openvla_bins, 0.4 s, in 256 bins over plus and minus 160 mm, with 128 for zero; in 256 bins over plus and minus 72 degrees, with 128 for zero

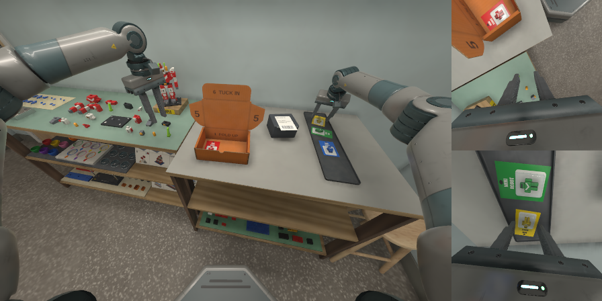R 526 -184 835, 18 42 89, -88 -33 33, 62. L -274 -138 612, 0 71 71, -50 61 -61, 40. Base. Head 0 45. Camera 498, 0 -70 -71

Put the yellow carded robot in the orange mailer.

128 131 130 128 128 128 123 128 128 128 128 128 128 80 128 128 128 128 128
